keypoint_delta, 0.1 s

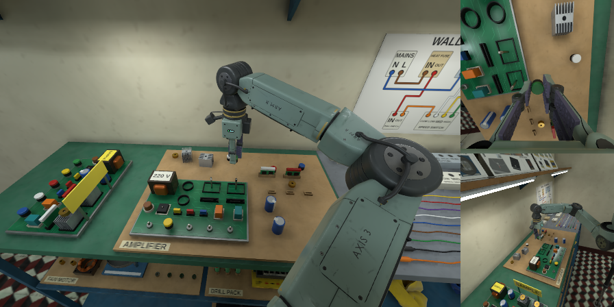R 13 384 479, 1 100 1, 24 -1 97, 21. Base. Head 4 38. Camera 504, 0 62 79, 100 0 0

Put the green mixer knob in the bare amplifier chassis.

R449501457502500508494500488 B500500500
